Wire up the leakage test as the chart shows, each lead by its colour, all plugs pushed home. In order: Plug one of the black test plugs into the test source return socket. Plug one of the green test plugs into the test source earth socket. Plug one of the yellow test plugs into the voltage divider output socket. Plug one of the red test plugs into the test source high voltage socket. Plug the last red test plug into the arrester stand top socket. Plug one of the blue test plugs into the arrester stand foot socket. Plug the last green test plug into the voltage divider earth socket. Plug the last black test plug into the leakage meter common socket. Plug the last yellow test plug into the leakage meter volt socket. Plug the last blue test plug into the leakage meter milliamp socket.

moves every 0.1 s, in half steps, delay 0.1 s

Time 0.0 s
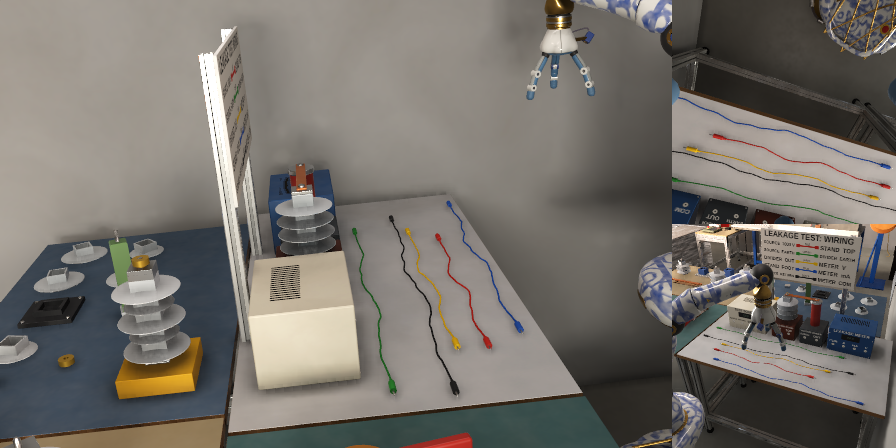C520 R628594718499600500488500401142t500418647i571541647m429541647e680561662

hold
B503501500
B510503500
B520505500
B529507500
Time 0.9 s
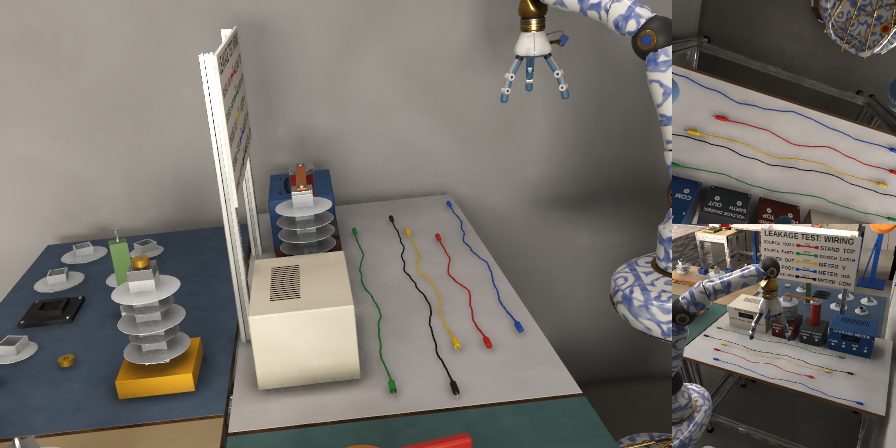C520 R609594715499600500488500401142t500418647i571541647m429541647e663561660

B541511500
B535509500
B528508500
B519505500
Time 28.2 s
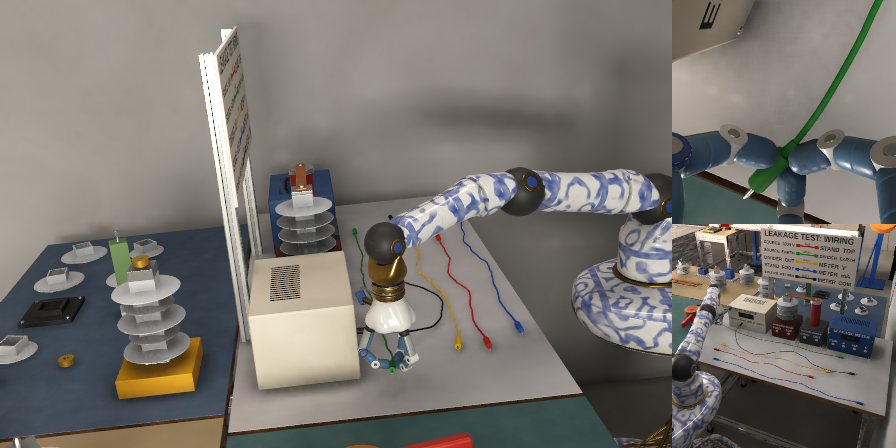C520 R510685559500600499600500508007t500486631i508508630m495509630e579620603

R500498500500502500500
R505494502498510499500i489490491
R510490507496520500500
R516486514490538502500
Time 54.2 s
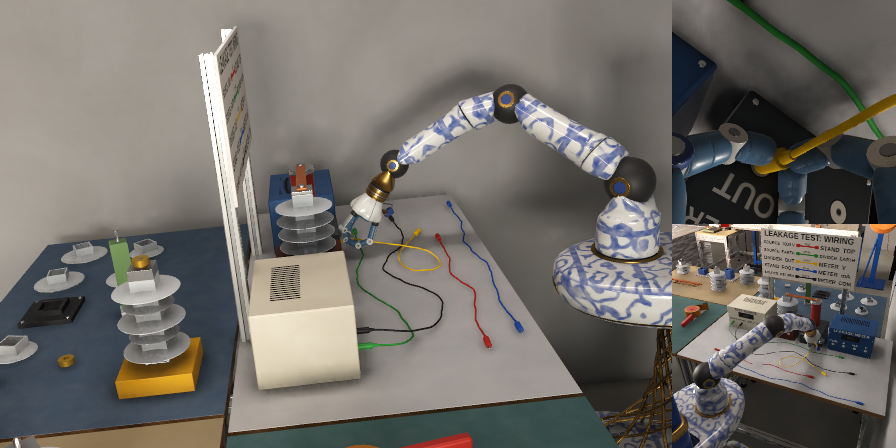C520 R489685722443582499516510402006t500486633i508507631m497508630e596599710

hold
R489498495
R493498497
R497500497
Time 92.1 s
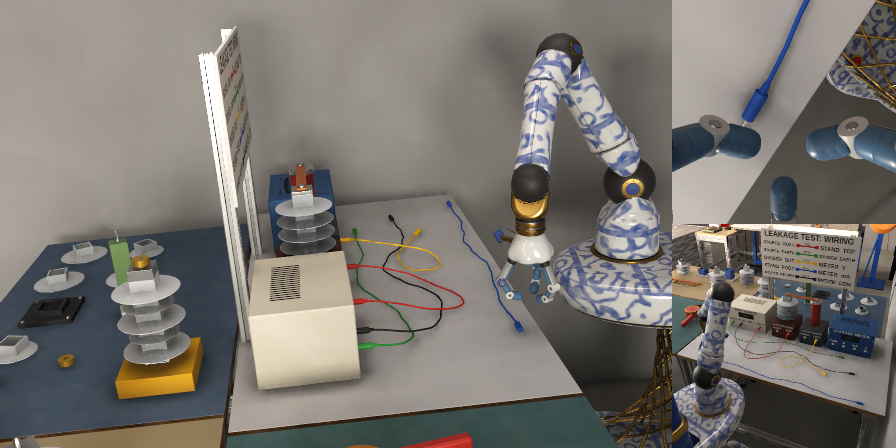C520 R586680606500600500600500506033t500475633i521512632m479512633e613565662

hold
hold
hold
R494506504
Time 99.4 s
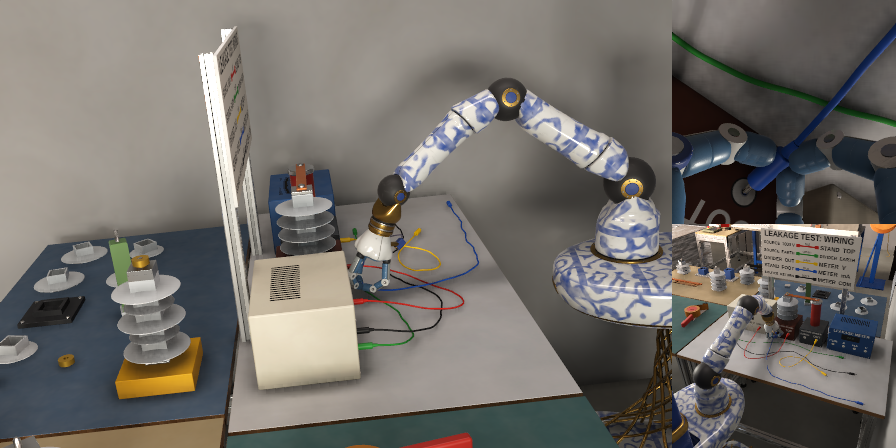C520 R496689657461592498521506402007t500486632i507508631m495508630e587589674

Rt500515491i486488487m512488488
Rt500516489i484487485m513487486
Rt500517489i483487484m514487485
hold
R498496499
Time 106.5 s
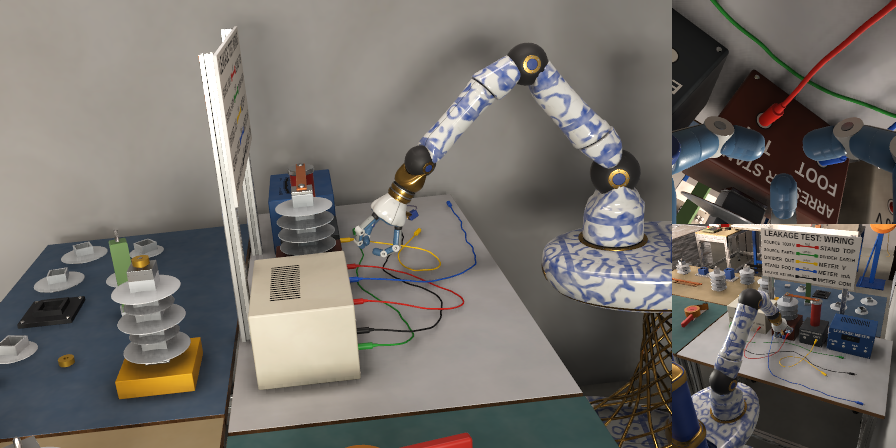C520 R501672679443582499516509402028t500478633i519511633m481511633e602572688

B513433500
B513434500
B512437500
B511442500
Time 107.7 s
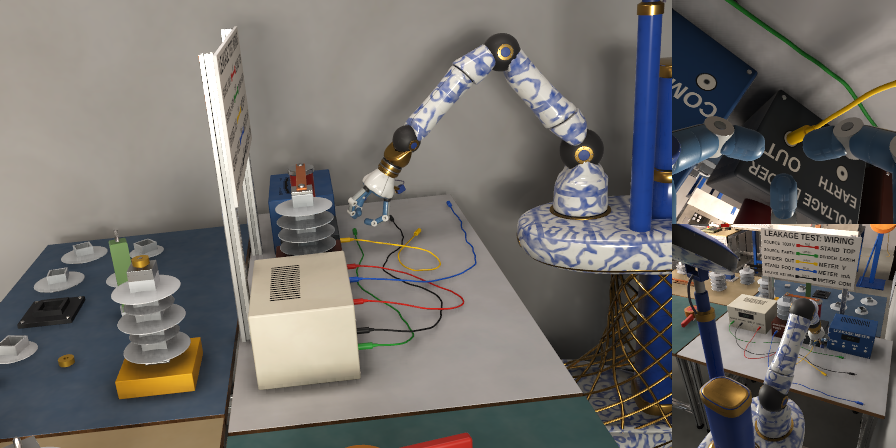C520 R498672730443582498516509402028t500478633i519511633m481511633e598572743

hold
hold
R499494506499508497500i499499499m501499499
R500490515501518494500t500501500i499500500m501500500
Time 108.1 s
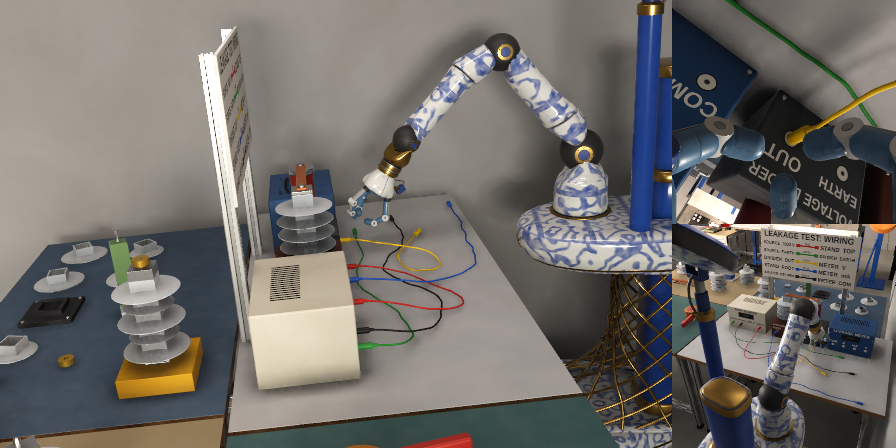C520 R498672731443582499515509402028t500478633i519511633m481511633e598572743

R499488526499536487500
R501490538497550481500
R506496546496560481500
R510500551494566480500
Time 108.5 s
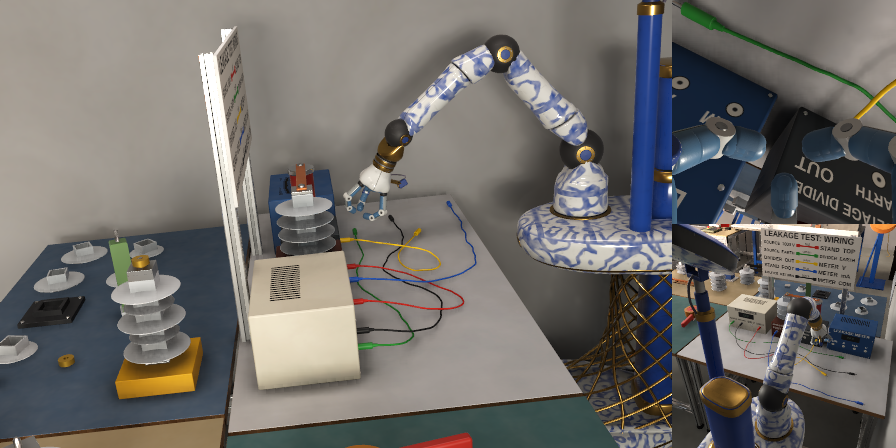C520 R498670737453588511488507401027t500479633i518511633m482511633e597573739

R511504549490568478500
R509506550487568479500
R506510551487568481500
R501512551484566482500
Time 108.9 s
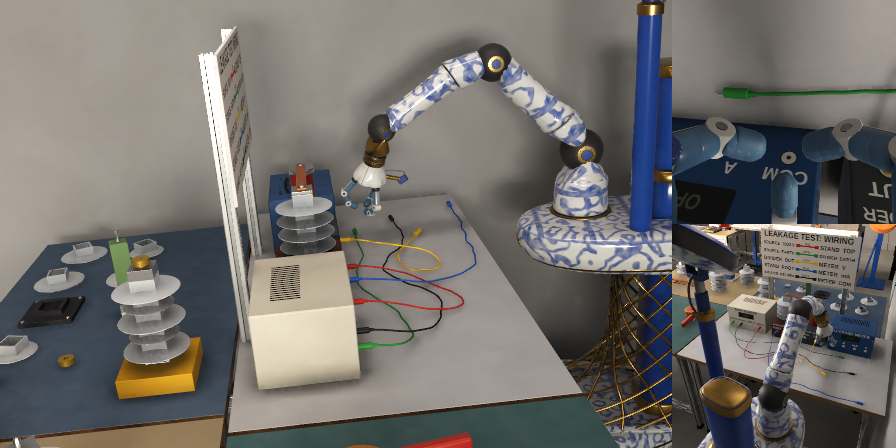C520 R501671748475594521444504417027t500479633i518511633m482511633e591577738

R495514550482566486500
R489516550479566488500
R485518548478566490500
R481522548479564493500
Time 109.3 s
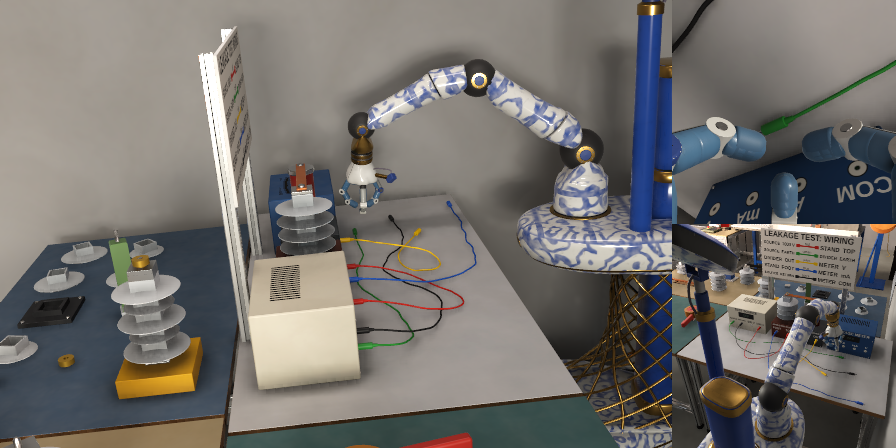C520 R500674757494599515412502452027t500479633i518511633m482511633e582587742

R481528544479558497500
R482530536482548501500
R488526527488532501500
R491522516494516499500
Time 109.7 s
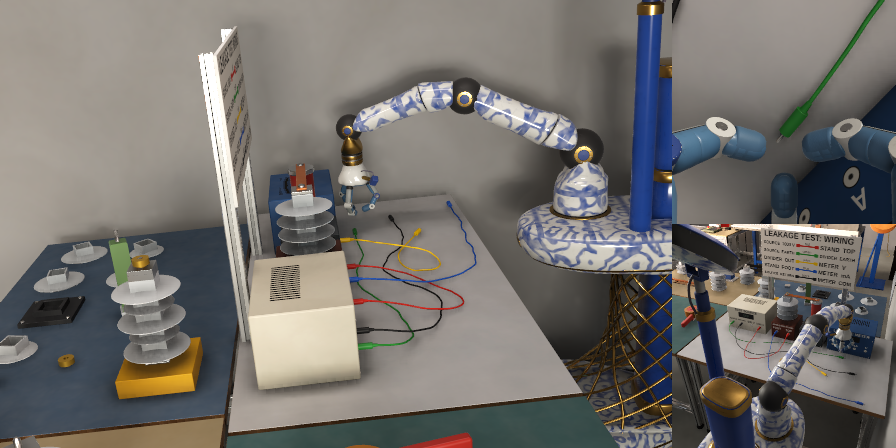C520 R497680766500600502401501490027t500479633i518511633m482511633e575600750

R495512507497506501500
hold
hold
hold
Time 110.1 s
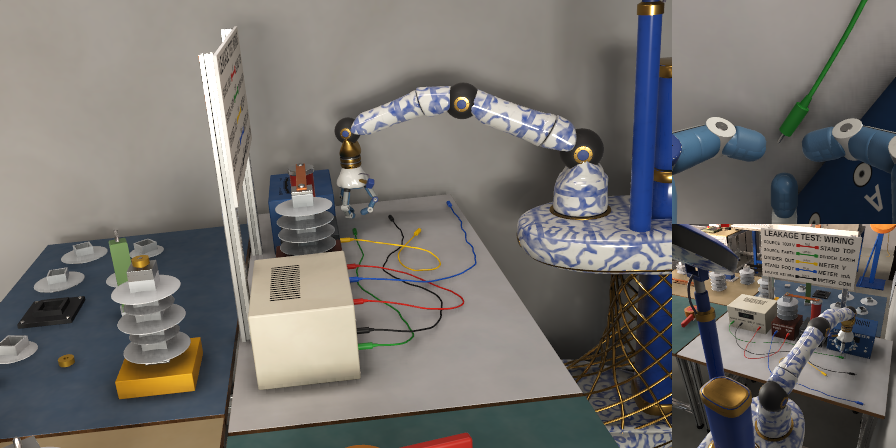C520 R496682767500600500400500494027t500479633i518511633m482511633e574603752

R500506496500500504500
R499514493500500511500
R494524489499500517500
R492530488498500519500
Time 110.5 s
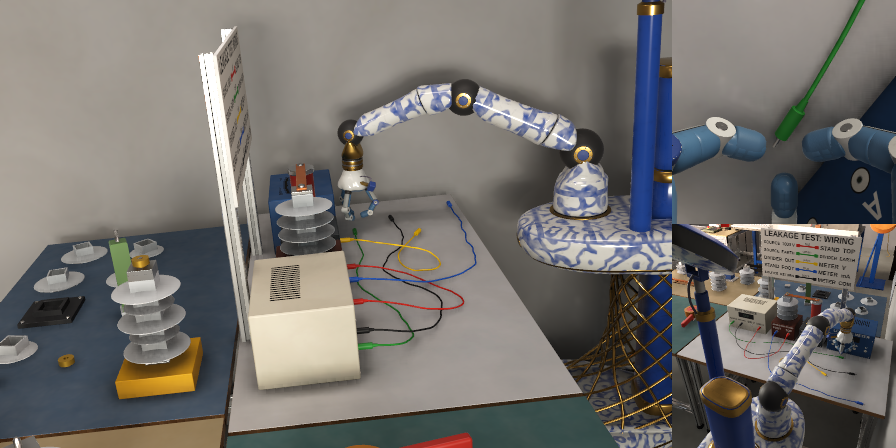C520 R495684766495600500400495494027t500479633i518511633m482511633e575601752

R491528490498500514500
R493524495500500509500
R494516499
R498510499
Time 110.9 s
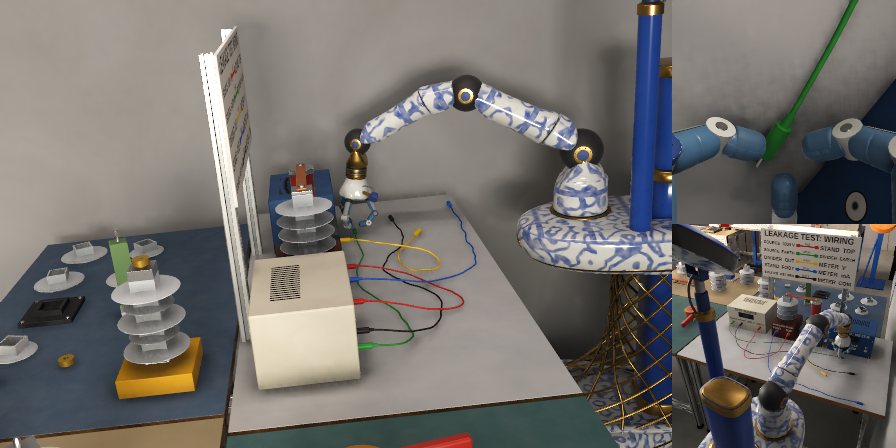C520 R493690764486599499401486494027t500479633i518511633m482511633e576598751

hold
R500502500
hold
hold
R502504501
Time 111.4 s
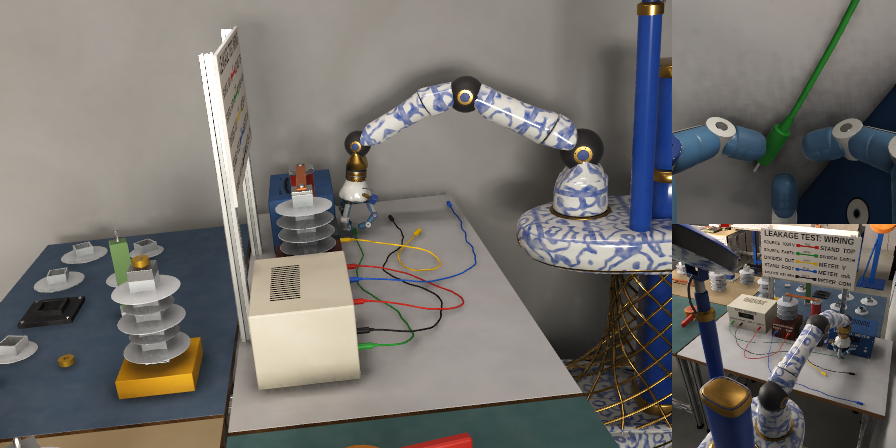C520 R493691764486599499401486494027t500479633i518511633m482511633e576599751

R502508501
R500516500
R498520499500502500500
R496518500
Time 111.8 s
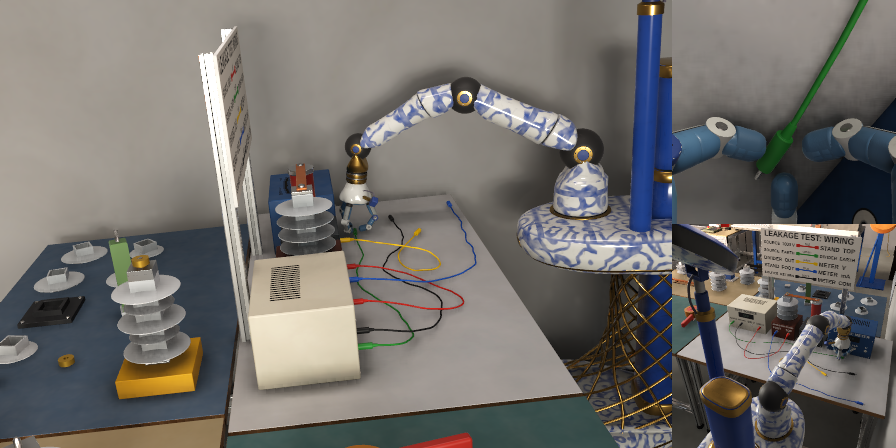C520 R493693764486599499401486494027t500479633i518511633m482511633e576600751

R496514500
R498510499
R498508499
Rt500499501
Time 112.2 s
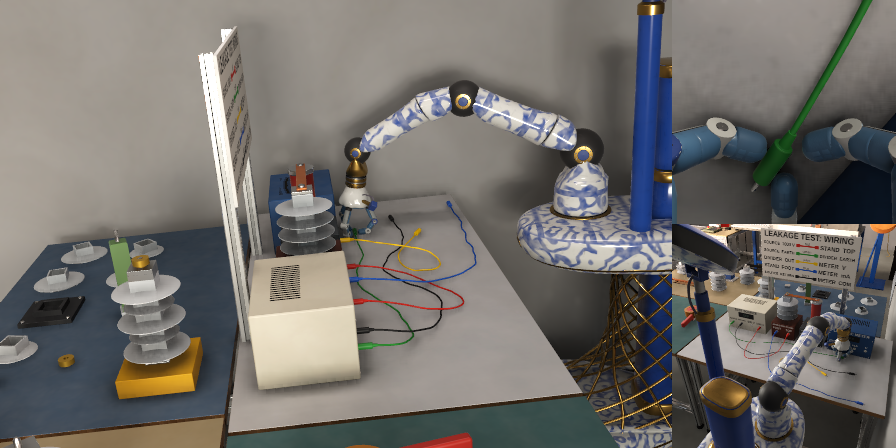C520 R492696764486599500401486495026t500479632i518511633m482511633e574602751

hold
Rt500498502
hold
Rt500500502i497498500m503498500
R500504500t500503502i496497500m505497500
R500502500500498500500i496497500
Rt500503502i495497500m505497500
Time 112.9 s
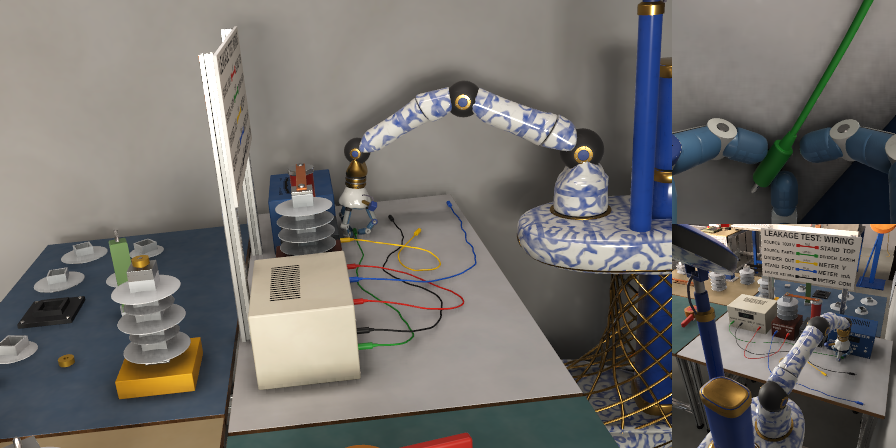C520 R493696764487599500401487495022t500480631i516510633m484510633e574602751

R498502499499498502500t500503501i495497500m505497500
Rt500498501i495497500m500500499
Rt500501499i496498497m504497497
Rt500508495i489493490m511493490
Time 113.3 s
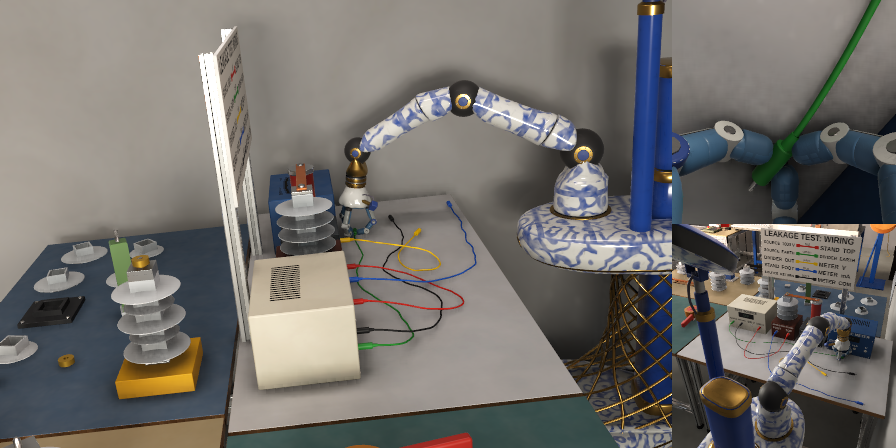C520 R492696764486599499401486494014t500483632i512507634m488508634e574602752

Rt500514491i484490484m518489485
Rt500515491i482489484m518489485
Ri485489486
R502496501t500511495i488491491m510491492
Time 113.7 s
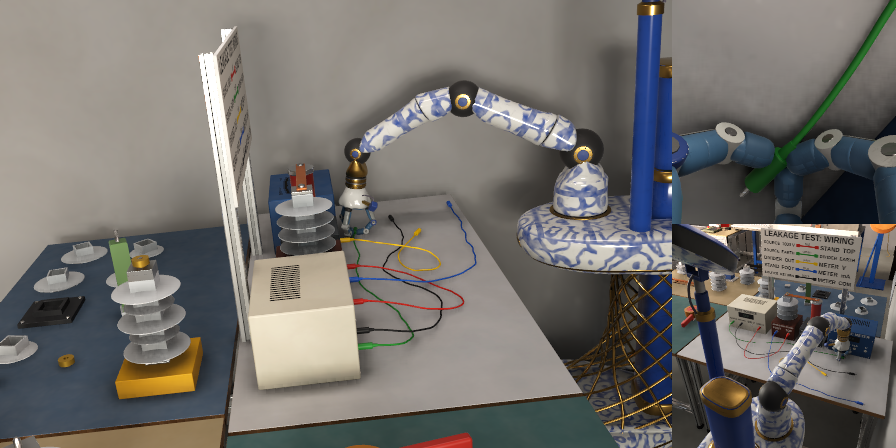C520 R492696764486599499401486494006t500485630i507506630m495507629e574602752

R500490500501500498500t500510495i489492491m509491492
R500474500501500492500t500511494
R502458501500500485500i488491490m510490491
R502454501500500480500t500512493i487491489m511490490
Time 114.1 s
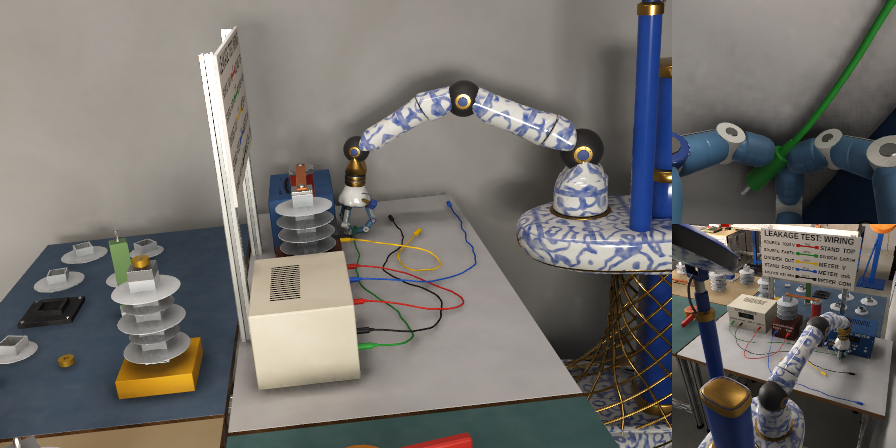C520 R492694764488599500401488494006t500485632i507506631m495507630e574602751

R503460499502500481500
R501478498t500514491i485489486m513489487
R503492499500500496500t500516490i483488484m514488485
R502500501t500512493i487490489m510490489
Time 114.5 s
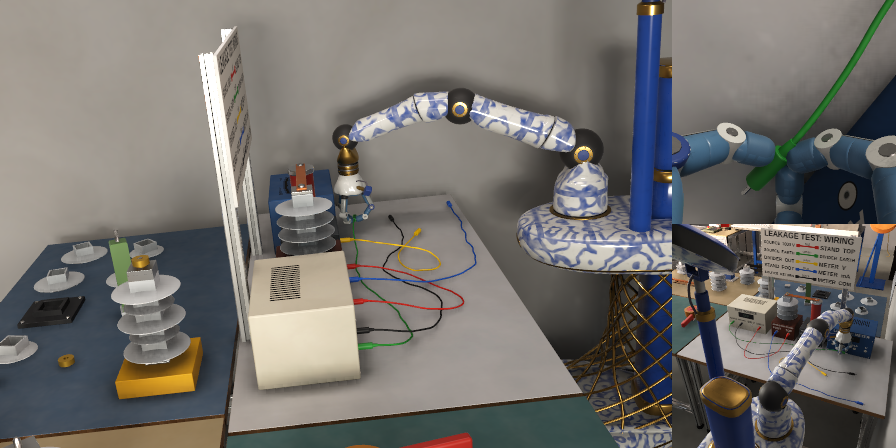C520 R493686764499600500400499494006t500485632i507506631m495507631e572606751

Rm510490490
hold
hold
hold
hold
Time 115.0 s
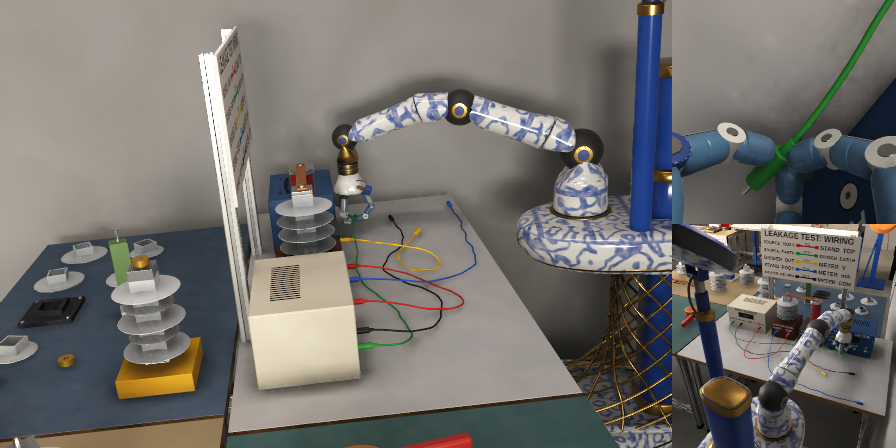C520 R493686764500600500400500494006t500485632i507506632m495507631e572607751

hold
hold
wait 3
R507488494502492501500
R515478485504480500500
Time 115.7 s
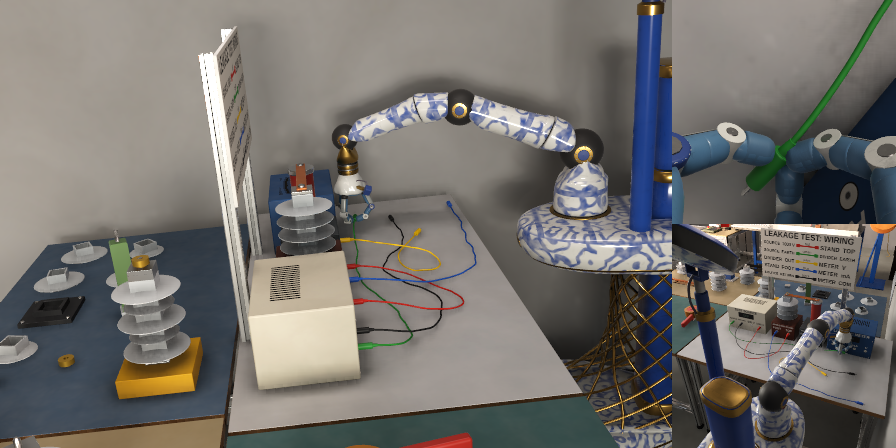C520 R494686764500600500400500493006t500485632i507506632m495507631e572607751

R525466467509464500500
R531464450513450501500t500514492i487490488m512489488
R535466437514440502500
R534476428514436502500t500515491i485489486m513488486
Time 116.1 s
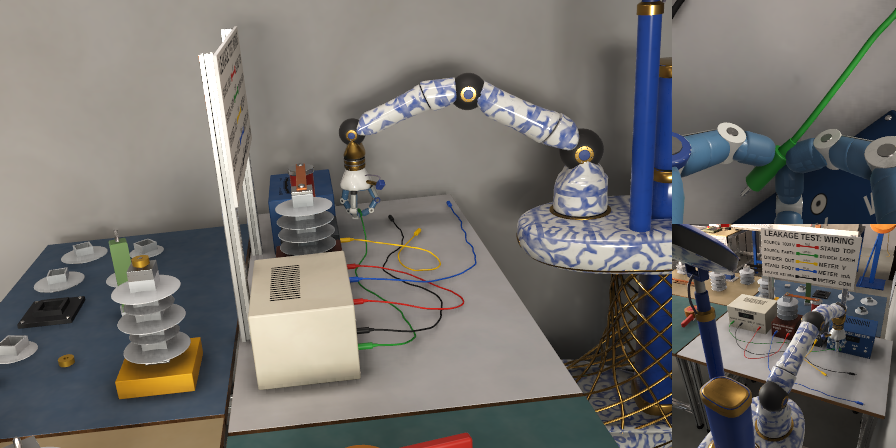C520 R499679756498600507406500465006t500485632i507506632m495507631e577596746

R532484422514436504500t500516489i483488483m515487484
R529490419512436507500t500517488i482487482m516486482
R526496417511436509500m516486483
R522502416511436509500t500517489
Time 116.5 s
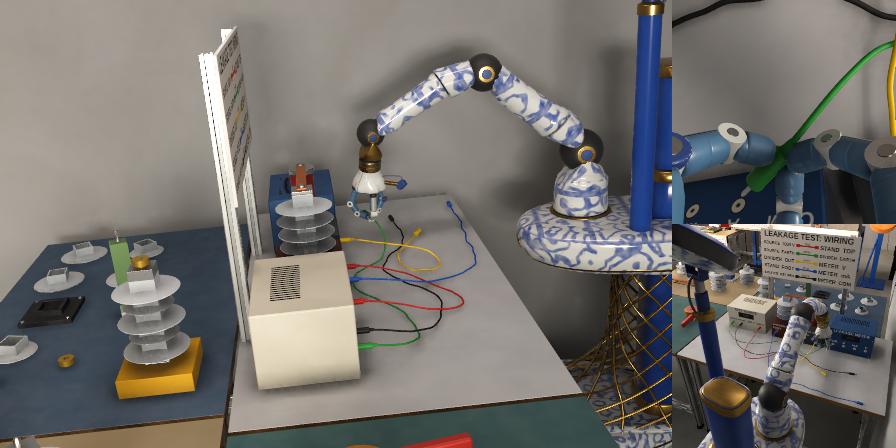C520 R505676740488598514432502427006t500485632i507506632m495507631e586583738

R518506416510436511500
R514510419508436512500
R507514420505434513500
R500520421505436513500
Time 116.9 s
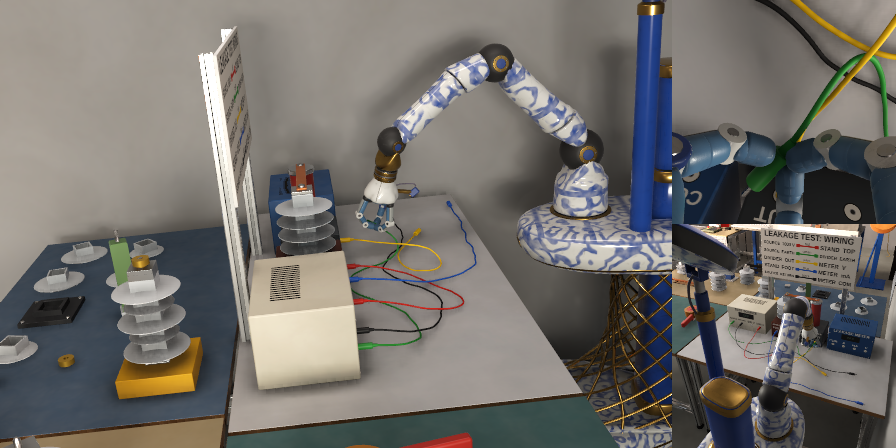C520 R508678723473596512473504404005t500485632i507506632m495507631e592577733

R488526424502440514500
R475532432501448513500
R464534449499462508500
R460534462498476505500
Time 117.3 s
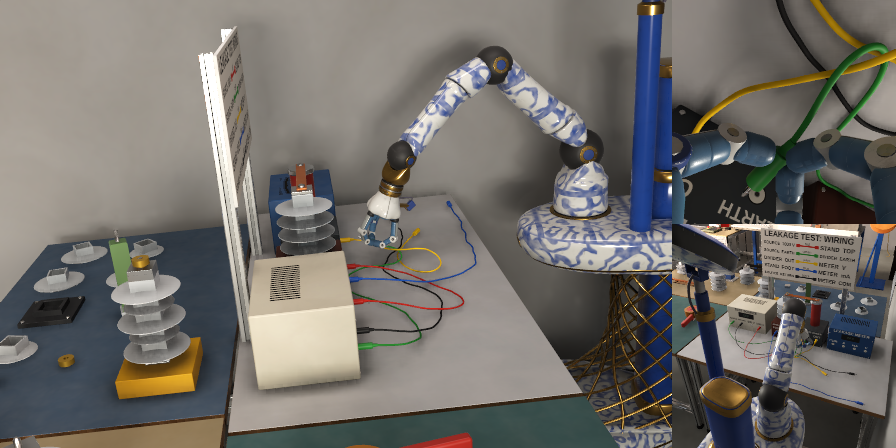C520 R504684708462592501513506401005t500485632i507506632m495507631e591578731

R467526481498490504500
R479514493
R489504500t500515490i484488485m514487485
R496502500t500512493i487490489m511489489
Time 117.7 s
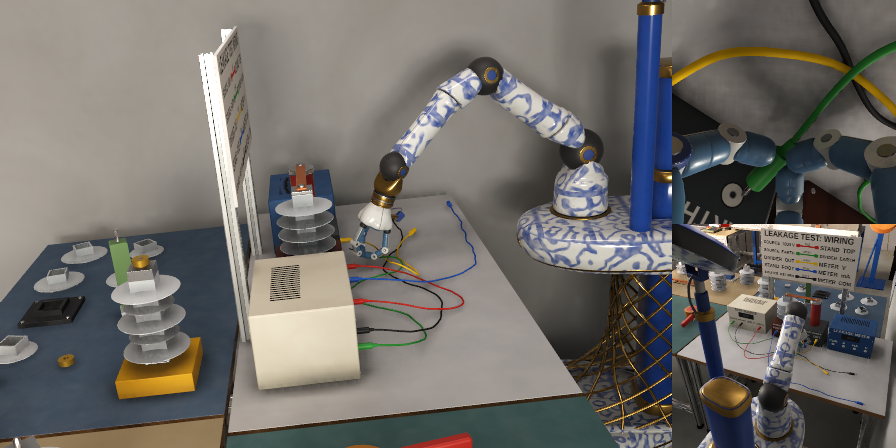C520 R498688704461592497520506402005t500485632i507506632m495507631e585584731

hold
hold
Rt500513492
hold
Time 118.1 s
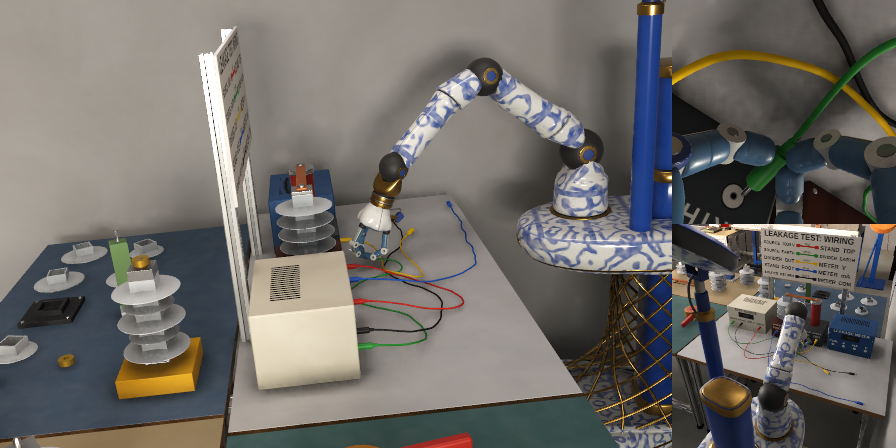C520 R498689704460592497520506402006t500485633i507506632m495507632e585585730

hold
hold
R494500499
R487500499
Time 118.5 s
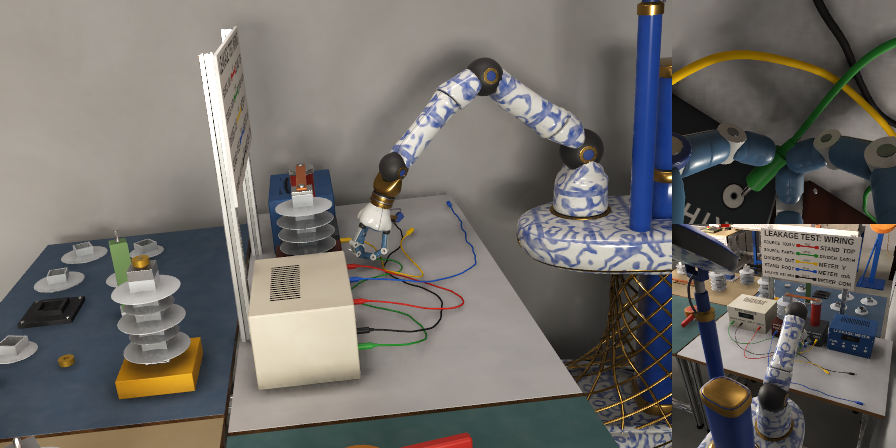C520 R498689704460592497520506402006t500485633i507506632m495507632e585585730

R483502499
R480502500
R481502498501500503500
R486502498
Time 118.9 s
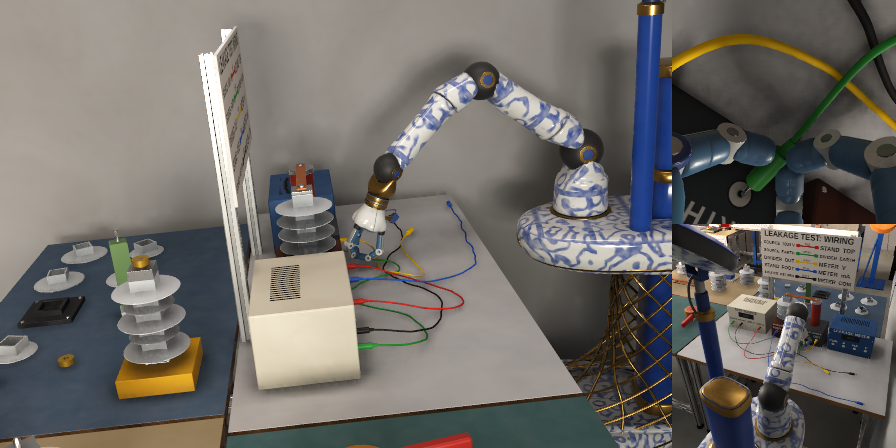C520 R494689703460592497520506402006t500485633i507506632m495507632e583587731

R490502498
R494500499
hold
R496498498t500514491i485489486m513488487
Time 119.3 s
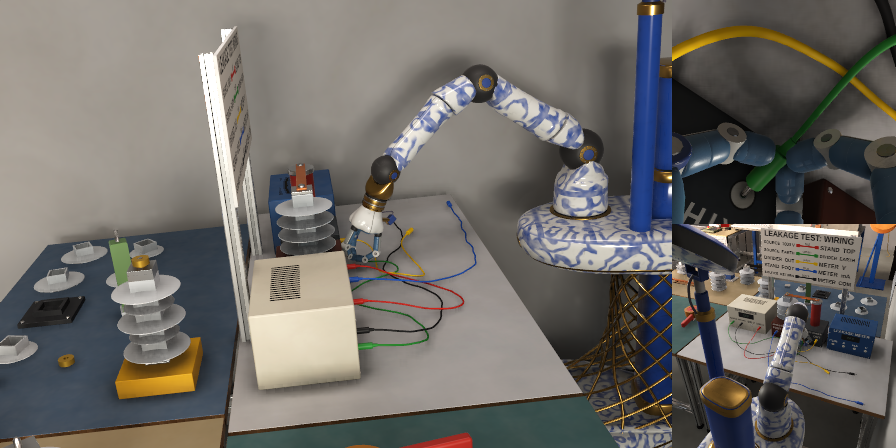C520 R493689703460591498520506402006t500485633i507506632m495507632e581589730

Rt500516490i484488484m515487485
Rt500517488i482487482m516486482
hold
hold
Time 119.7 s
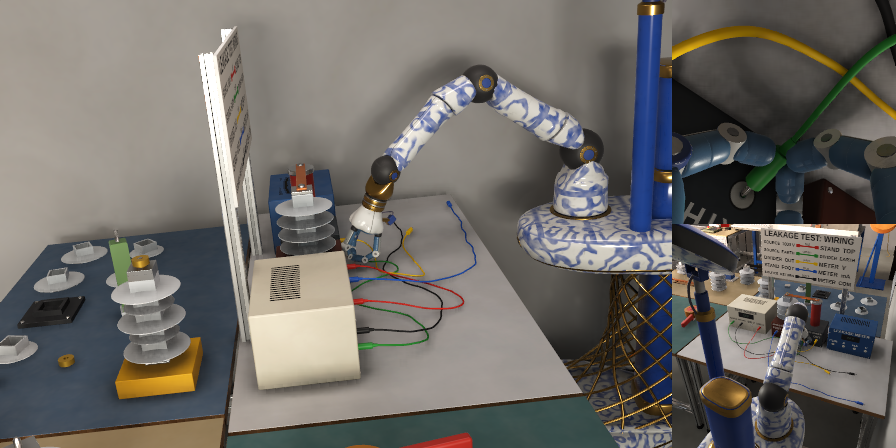C520 R492690703460591498520506402006t500485632i507506632m495507632e581589730

hold
R497494501
R499490502499500502500
R499486502499500506500
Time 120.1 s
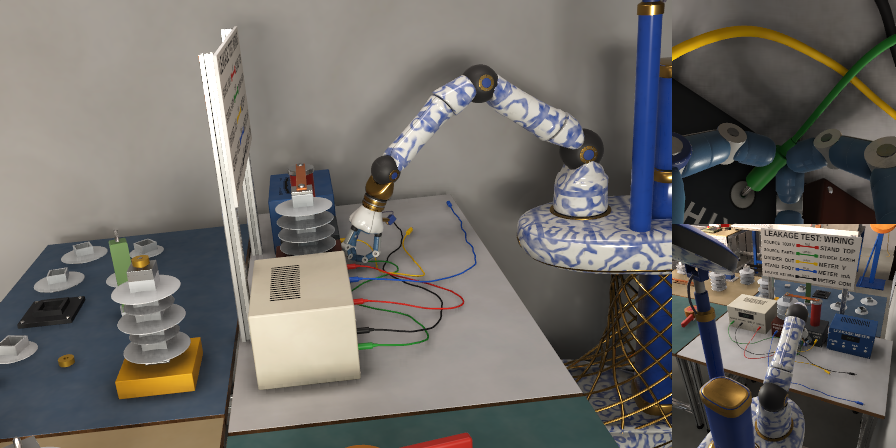C520 R493689703460591498520506402006t500485632i507506632m496507632e581589730

R499484502499500508500
R498482499499502513500
R496480500499504517500
R495478498499504522500
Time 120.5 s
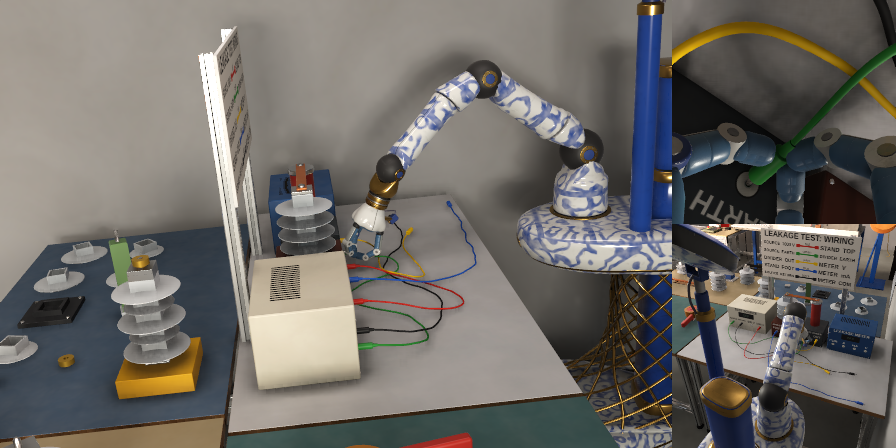C520 R493687703454589498518507402006t500485633i508506632m497507632e584586729

R495480498499502522500
R495484498500502520500
R497486497500502515500
R497490497
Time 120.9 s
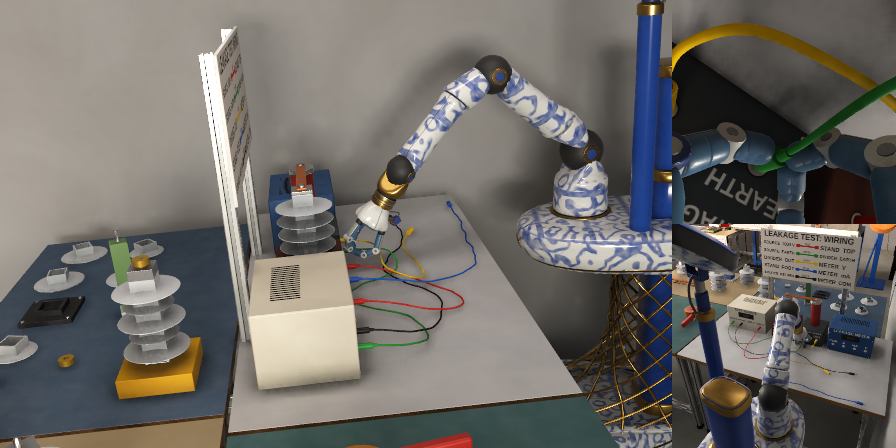C520 R492685703443582498515508401006t500485633i507505632m497507631e588582722

R496496498500500500500t500519486i481488482m515486482
R494500499
R495500498501498498500
R495500498501498498500t500519487
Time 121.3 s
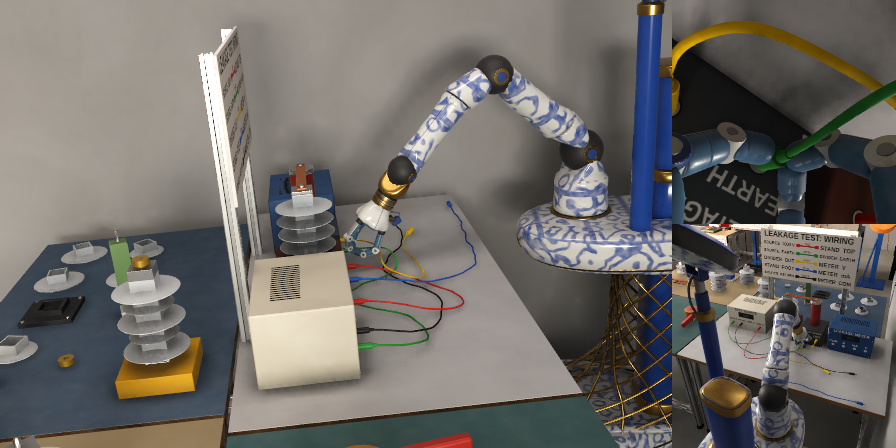C520 R492685703442582499514508401006t500485634i507505632m497508631e589582720

hold
hold
hold
R493498497
R491498496
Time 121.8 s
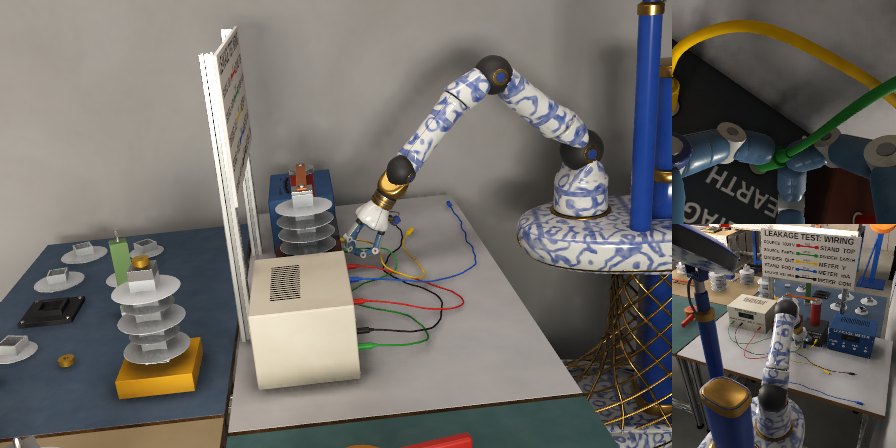C520 R492685703443582499515509402006t500485634i507505632m497507631e588582721

R486498496
R483498495
R480498496
R480498496
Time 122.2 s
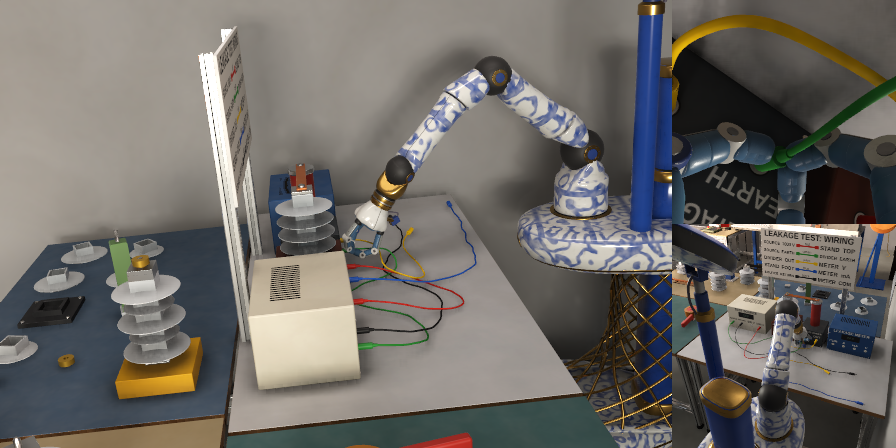C520 R491685703443582499515509401006t500485634i508505631m497507631e588583721

hold
hold
R489496495
R493496497
R496498498
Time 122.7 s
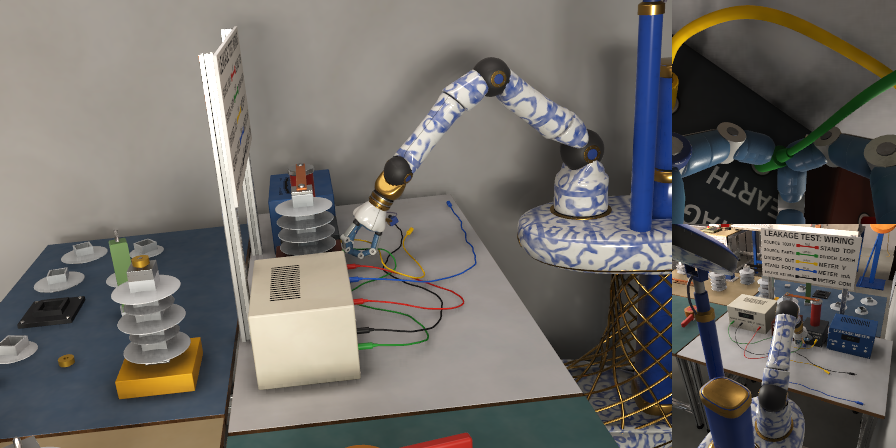C520 R490685703443582499515509401006t500484634i508505631m497507631e587584722

R503498499
R504498500
R506498501500500500500
hold
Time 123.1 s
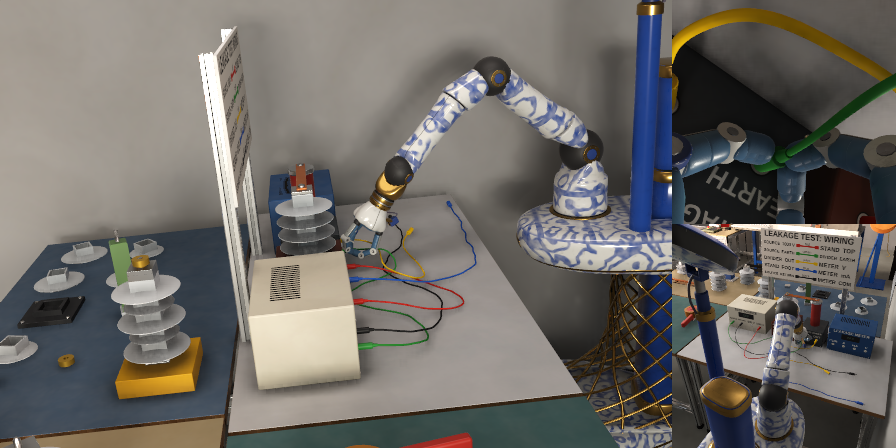C520 R490685703443582498515509402005t500485634i507505632m497507631e588583721

hold
Rm516487483
Rt500513490i488492488m509491488
R503498499t500502496i501500497m496499497
Rt500494499i511505501m486505501
Rt500493500i513506502m486505502
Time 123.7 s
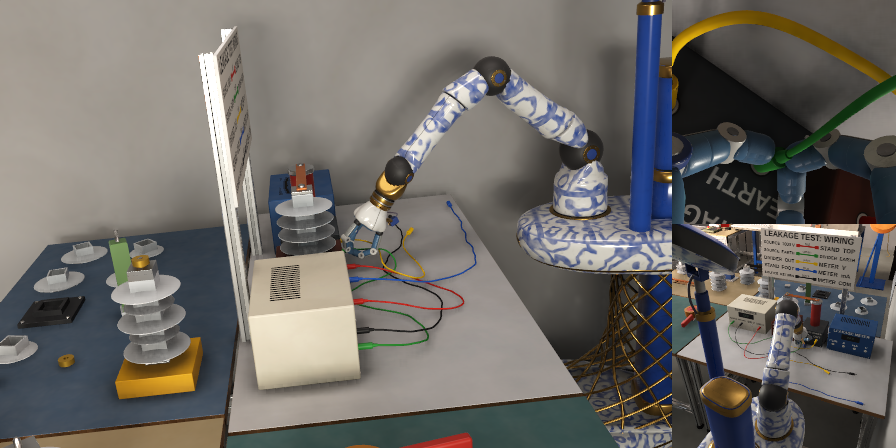C520 R491685703443582498515509402006t500484633i507506631m496508631e588583721

Rt500494500i512505502m487503502
Rt500497500i505502501m493501501
Rt500500499m494500502
Rt500501500m494500502
